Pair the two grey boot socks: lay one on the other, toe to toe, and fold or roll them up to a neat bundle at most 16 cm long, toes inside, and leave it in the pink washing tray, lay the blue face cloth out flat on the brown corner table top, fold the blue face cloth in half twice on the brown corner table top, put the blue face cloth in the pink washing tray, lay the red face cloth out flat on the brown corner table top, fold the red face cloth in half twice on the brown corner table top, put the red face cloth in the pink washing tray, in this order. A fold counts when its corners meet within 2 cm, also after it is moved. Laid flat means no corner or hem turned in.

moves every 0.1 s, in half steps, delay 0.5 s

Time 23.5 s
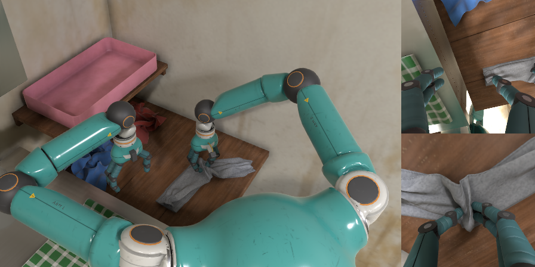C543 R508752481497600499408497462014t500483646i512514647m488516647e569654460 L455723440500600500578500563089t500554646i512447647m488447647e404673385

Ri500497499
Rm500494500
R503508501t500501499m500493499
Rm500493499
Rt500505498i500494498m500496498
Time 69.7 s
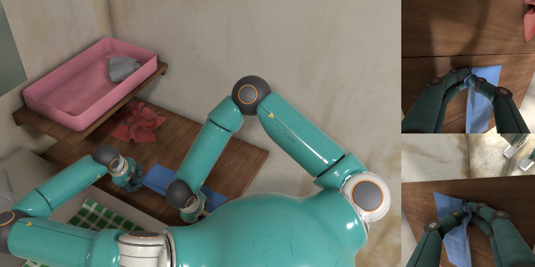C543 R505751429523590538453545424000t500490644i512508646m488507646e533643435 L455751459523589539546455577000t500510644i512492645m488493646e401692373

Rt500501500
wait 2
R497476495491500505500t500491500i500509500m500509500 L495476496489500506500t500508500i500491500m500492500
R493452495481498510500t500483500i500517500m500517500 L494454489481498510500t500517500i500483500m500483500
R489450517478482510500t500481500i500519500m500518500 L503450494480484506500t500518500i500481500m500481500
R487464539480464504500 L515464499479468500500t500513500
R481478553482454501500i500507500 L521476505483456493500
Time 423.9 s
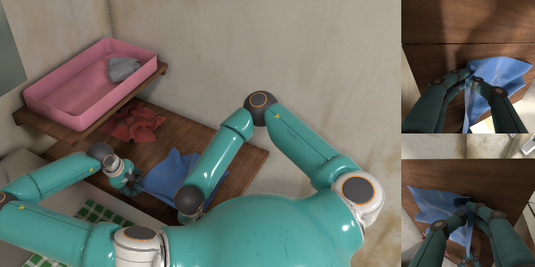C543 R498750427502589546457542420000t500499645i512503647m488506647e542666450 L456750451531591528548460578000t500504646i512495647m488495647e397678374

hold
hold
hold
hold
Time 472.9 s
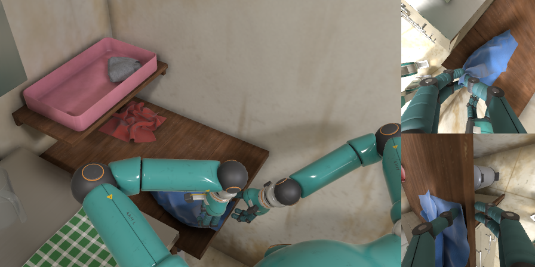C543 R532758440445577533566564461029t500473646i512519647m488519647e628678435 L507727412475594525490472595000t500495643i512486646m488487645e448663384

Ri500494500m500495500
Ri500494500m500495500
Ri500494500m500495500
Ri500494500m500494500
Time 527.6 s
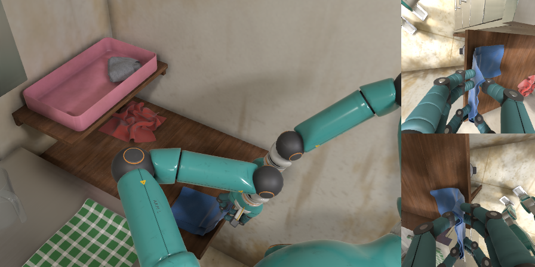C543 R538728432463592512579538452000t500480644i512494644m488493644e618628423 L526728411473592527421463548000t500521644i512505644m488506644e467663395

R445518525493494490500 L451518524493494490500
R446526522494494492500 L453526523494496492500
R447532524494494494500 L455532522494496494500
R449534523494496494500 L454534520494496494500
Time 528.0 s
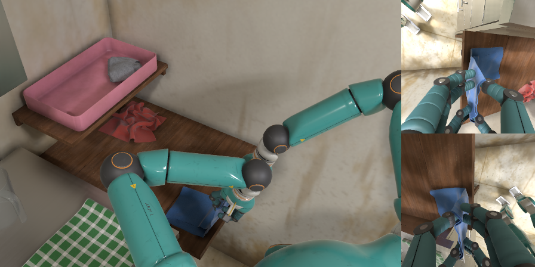C543 R530728437470595506584529455000t500480644i512494644m488493644e608634427 L519729415478595521416470546000t500521644i512505644m488506644e457665390

R453536523497498495500 L454536520497496495500
R452538521498498496500 L457538521497496495500
R454540520498498496500 L459540520
R457538521499498498500 L460538519501498497500
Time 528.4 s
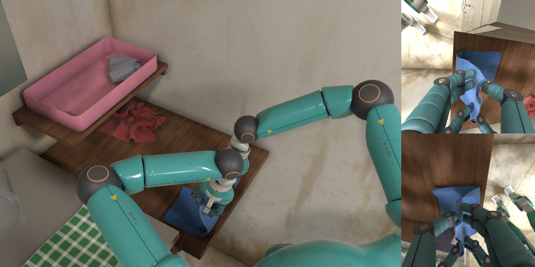C543 R520732442477597499588521457000t500480644i512494644m488493644e598642429 L510732419484598515412479543000t500521644i512505644m488506644e449668385

R461532521 L464532517501498497500
R470524516500500500500 L469524514
R479518511 L479518511
R489510506 L489510506
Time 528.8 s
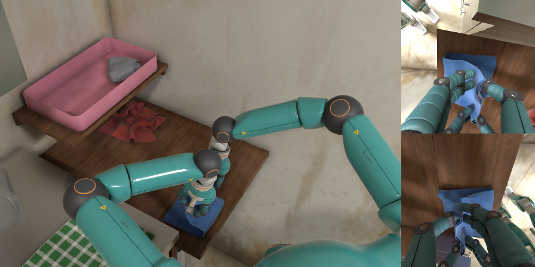C543 R509740447481598495590515459000t500480644i512494644m488493644e585654429 L500740424487599511410484541000t500521644i512505644m488506644e443672380

L496502502
hold
R500500500
Ri500495497m500496497 Li500506497m500505497
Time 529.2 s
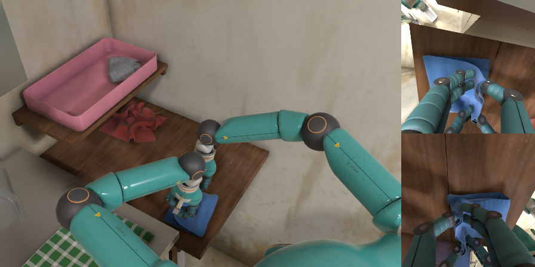C543 R500748451483598494591513460000t500480644i512494644m488493644e574666426 L491748428489599510410486540000t500521644i512505644m488506644e440676376

Rt500506498i500504500m500505500 Lt500495498i500496500m500496500
Rt500497501i500522503m500522503 Lt500503501i500479503m500479503
Rt500490502i500531503m500531503 Lt500508502i500472503m500472503
Rt500488502i500526502 Lt500510502i500476502m500476502
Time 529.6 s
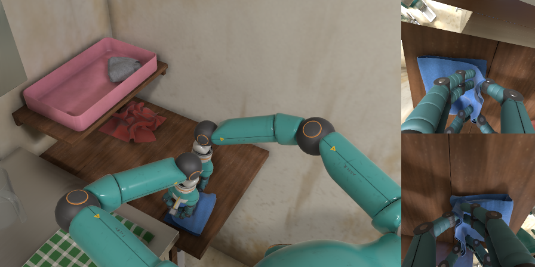C543 R499749451483598494591514460000t500480644i512494644m488493644e573666426 L490749428489599510410486540000t500521644i512505644m488506644e439677376

Ri500519501m500520501 Li500480501m500480501
Ri500510500m500510500
Li500493500m500493500
hold
hold
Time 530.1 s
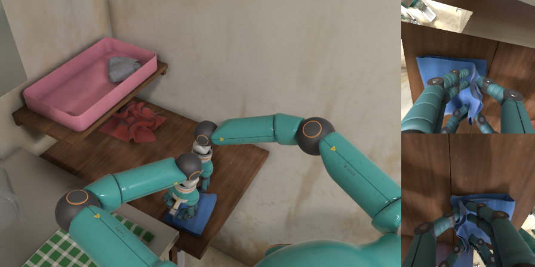C543 R499749451483598494591514460014t500478644i512510646m488509646e573666426 L490749428489599510410486540015t500523644i512491646m488491646e439677376

R498500501
R495498503 L496500502
R490498503 L491498505
R490498503 L488498504
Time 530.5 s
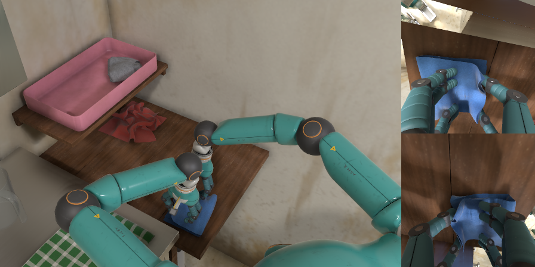C543 R499749451483598495591514460041t500470646i512528647m488528647e573666426 L490749428489599510410486540041t500530645i512472647m488472647e439677376

R490498503 L488498504
R489498506 L489498506
R489498506 L491498505e499490498
R488498504 L490498503
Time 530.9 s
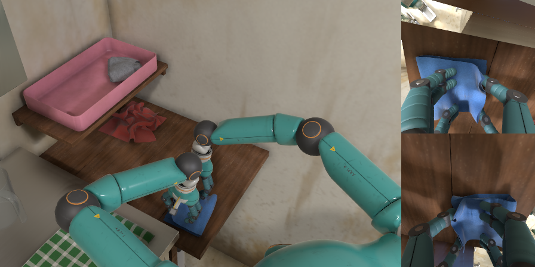C543 R499748452483598495591514460042t500470646i512529647m488529646e573667426 L490749428489599510410486540042t500530645i512471647m488471647e439677376

R488498504 L488496504
R490500503 L488498504
R491498505 L489498506
R489498506 L491498505
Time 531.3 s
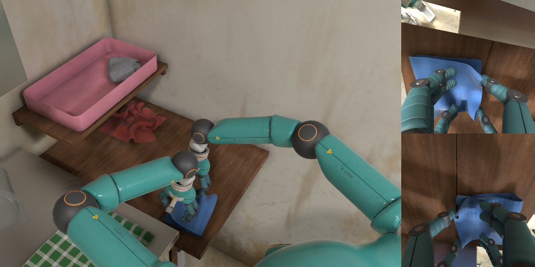C543 R496748453483598495591514460042t500470646i512529647m488529646e570668424 L488748430489599510410486540042t500530645i512471647m488471647e439676375

R488498504 L491498505
hold
hold
L500500500
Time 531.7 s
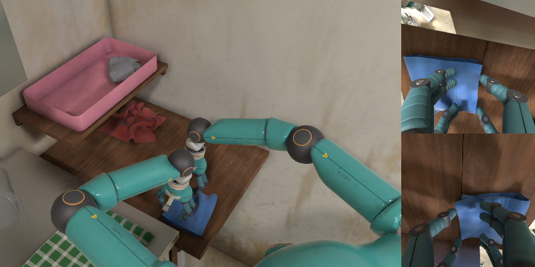C543 R494747454483598494591514460042t500470646i512529647m488529646e567670422 L485748430489599510410486540042t500530645i512471647m488471647e438675374

hold
hold
R505478504t500498500i500502500m500502500 L502484499t500504500i500496500m500496500
R515456510 L504468498t500509500i500491500m500491500
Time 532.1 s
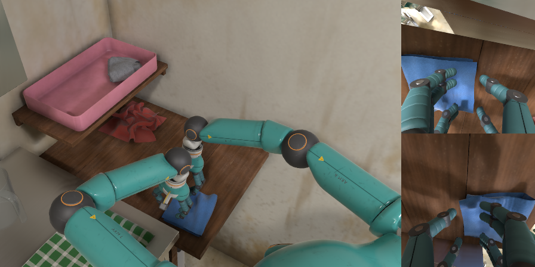C543 R492747454483598495591514460042t500470646i512529647m488529646e564672420 L484747431489599510410486540042t500530645i512471647m488471647e438674374

R542454523506504506500 L509470500499500498500
R567466532510506510500 L515484503495500496500
R582474538512508514500 L518490508495502496500
R586480538511508517500e610444532 L516494509495502496500
R590484536511508517500 L515498508495500496500
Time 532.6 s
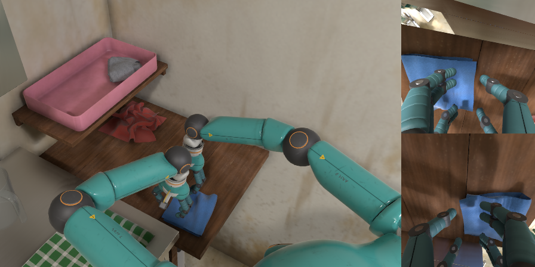C543 R494742456483598495591514460044t500469646i512530647m488530646e567668422 L484744431489599511410486540048t500533645i512468647m488468647e437673373

R590490531511508517500 L520500507495500496500
R589498522512508518500 L524502510494500494500
R587506514512506518500 L525504514494500492500
R575506509509504518500 L525504512494502492500
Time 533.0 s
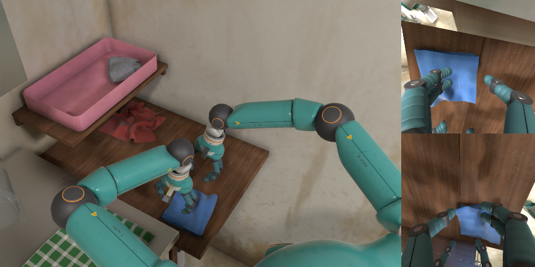C543 R508737462474597503587525457046t500468646i512531647m488530646e583658429 L487741432492599508410489541059t500539645i512463647m488463647e439672375

R564506504509504516500 L521504509494502494500
R551508502507502512500 L516504509495500496500
R538506502505502509500 L513502507498500496500
R521504500 L506502503499500498500
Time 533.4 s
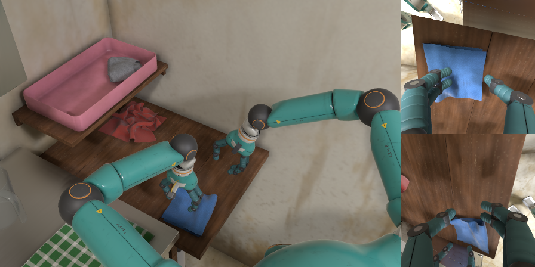C543 R527735469461591514580541455046t500468646i512531647m488530646e608649433 L492742434496600504409495542059t500539645i512462647m488463647e441673378

hold
hold
L500500500
L500502500
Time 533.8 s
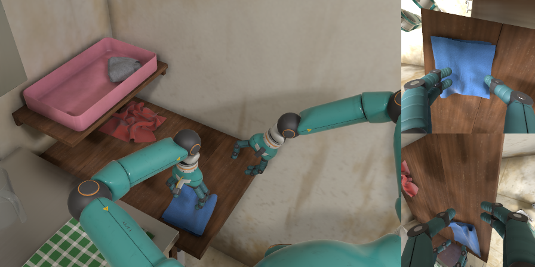C543 R540736470452585521573552456046t500468646i512531647m488531646e625647431 L496742436500600500409500542059t500539645i512462647m488463647e445675381

R501500502 L500516500
L500526500
L500522500
L501512502
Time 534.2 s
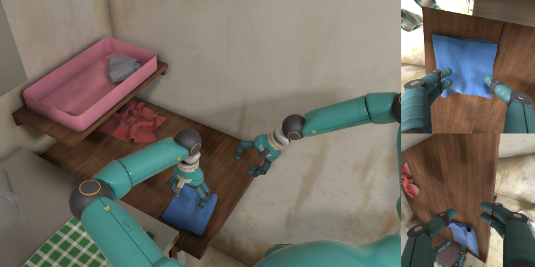C543 R542736470451585521573553456046t500468646i512531647m488531646e628647431 L497743437501600499409501542059t500539645i512462647m488463647e446675382

hold
L500498500
L500500500
L500502500
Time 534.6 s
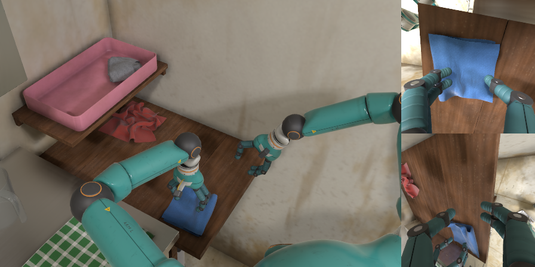C543 R542736470451585521573553456046t500468646i512531647m488531646e628647431 L497746437501600499409501542059t500539645i512462647m488463647e446677382

L500504500
hold
hold
hold
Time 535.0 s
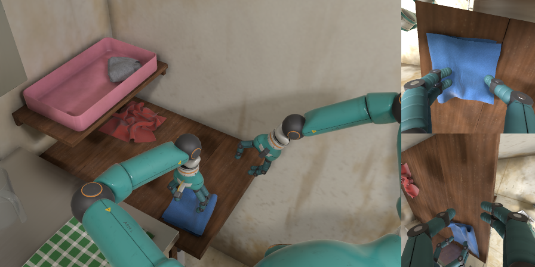C543 R542736470451585521573553456046t500468646i512531647m488531646e628647431 L497747437501600499409501542059t500539645i512462647m488463647e446678382

L500502500
hold
L500504500
hold
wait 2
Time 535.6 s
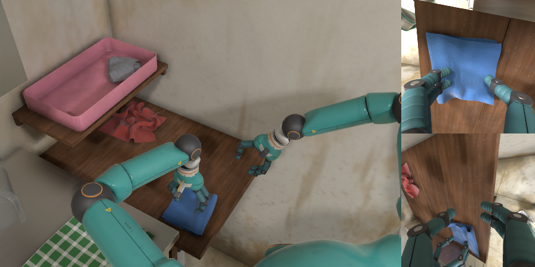C543 R542736470451585521573553456046t500468646i512531647m488531646e628647431 L497748437501600499409501542059t500539645i512462647m488463647e446678382

L500502500
hold
L500504500
hold
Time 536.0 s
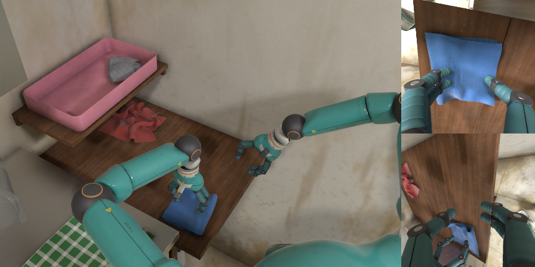C543 R542736470451585521573553456046t500468646i512531647m488531646e628647431 L497748437501600499409501542059t500539645i512462647m488463647e446678382

hold
hold
L500502500
hold
L499504498
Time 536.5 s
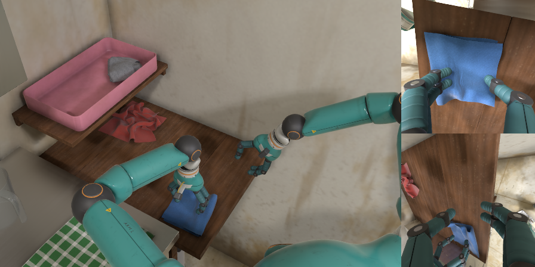C543 R542736470451585521573553456046t500468646i512531647m488531646e628647431 L497749437501600499409501542059t500539645i512462647m488463647e446679382

hold
L500502500
hold
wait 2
L500504500
